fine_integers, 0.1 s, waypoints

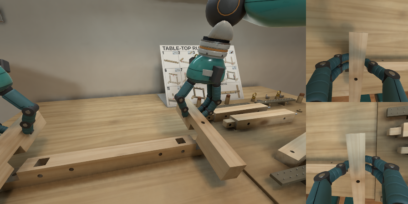R 492 -198 95, 13 9 -99, 2 -100 -9, 29, tips 0 -23 145, 12 23 146, -12 23 146. L 492 210 98, 12 -10 -99, -1 -100 9, 29, tips 0 23 145, 12 -23 146, -12 -23 146. Base. Head -13 22. Camera 198 -20 259, 90 -20 -38, -22 -98 0
49227,-19758,9534,-30413,-218,-1991,2876,0,-2296,14455,1152,2292,14556,-1152,2289,14579,49188,21031,9774,30404,-80,1899,2858,0,2274,14462,1152,-2293,14617,-1151,-2295,14625,0,0,0,-2195,3902

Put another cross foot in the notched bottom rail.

49146,-19969,8315,-30315,-203,-1886,1376,0,1886,12050,1152,-1420,12613,-1152,-1543,12509,49139,21093,8523,30223,-66,1768,1407,0,-1940,11956,1152,1582,12630,-1151,1587,12442,-11,35,3,-2196,3902
